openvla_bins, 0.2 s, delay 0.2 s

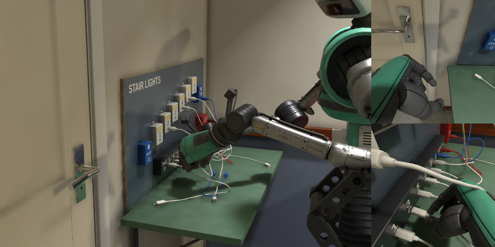R -2 142 1634, -55 73 41, 33 -26 91, 0, tips 15 35 124, 16 56 126, 7 43 74, -10 40 66, -21 39 59. L 24 103 1132, 1 65 76, 100 1 -2, 14, tips 15 -26 124, 15 -67 126, 7 -43 74, -10 -40 66, -21 -39 60. Base. Camera 1389, 1 -97 -23

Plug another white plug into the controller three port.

126 127 129 128 128 128 0 129 133 126 130 119 125 128 128 127 128 128 126 128 128 128 128 128 128 128 128 128 37 128 128 128 128 128 128 128 128 128 128 128 128 128 128 128 128 128 128
